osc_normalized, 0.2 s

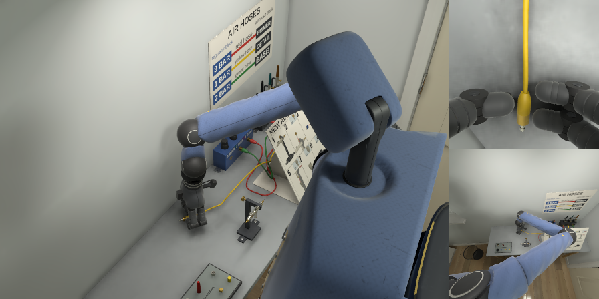R 600 -406 7, 11 -2 -99, -75 65 -10, 18, tips 0 -21 158, 15 20 160, -15 20 160. Base. Camera -10 582 1391, 32 -66 -68, -90 -43 -1

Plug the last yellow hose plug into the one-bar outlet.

[0.002, 0.001, 0.000, 0.000, 0.000, 0.000, 0.84, 0.000, 0.021, 0.000, 0.000, -0.028, 0.001, 0.000, -0.031, 0.001, 0.000, 0.000, 0.000]
